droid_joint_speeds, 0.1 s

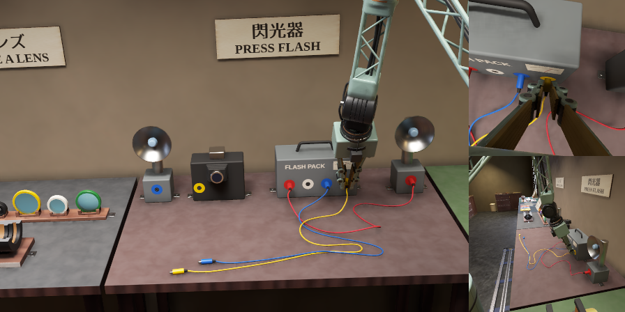R joints 59 41 128 -132 17 -19, 336 -660 70, 0 -43 -90, -100 0 0, 14. Torso joints 161. Camera 641 1063 962, 3 -91 -42, -100 -1 -4

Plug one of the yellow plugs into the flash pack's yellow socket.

[0.01, 0.00, 0.00, -0.01, 0.00, 0.01, 0.98, 0.000]
